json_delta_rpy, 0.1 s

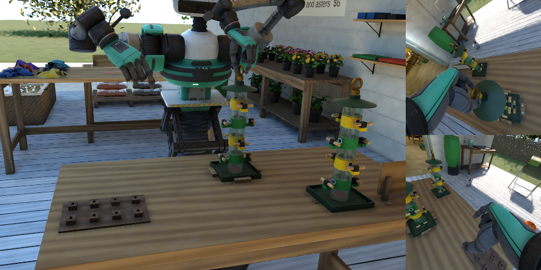R 561 -299 363, -20 38 -90, 88 48 1, 45, tips 15 6 125, 15 88 126, 7 43 74, -10 40 66, -21 39 59. L 444 46 383, -1 0 -100, -80 -60 0, 12, tips 16 -28 124, 15 -66 125, 6 -43 74, -10 -40 66, -22 -39 60. Base. Camera 1602 -411 546, -92 26 -31, 26 96 3

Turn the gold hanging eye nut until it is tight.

{"left": {"position": {"x": 0.0, "y": -0.3, "z": -0.6}, "rotation": {"roll": 0.1, "pitch": -0.1, "yaw": -13.0}}}
